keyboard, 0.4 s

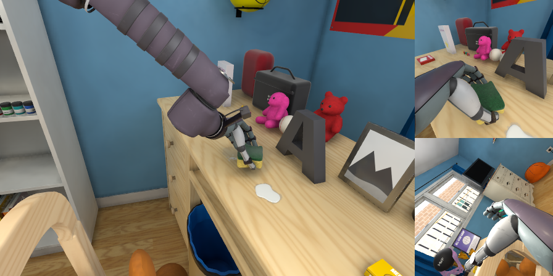R -230 151 -74, 89 -15 43, 43 -1 -90, 114, tips 15 -24 137, 21 109 141, 4 109 141, -13 110 136, -28 111 118. L 129 338 524, 57 82 1, -18 14 -97, 71, tips 16 4 140, 21 -81 141, 4 -82 141, -12 -87 136, -28 -77 121. Camera 1146, 1 49 87, 100 -2 0

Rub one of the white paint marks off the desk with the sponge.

L> d10 r1 s33 e3 x16
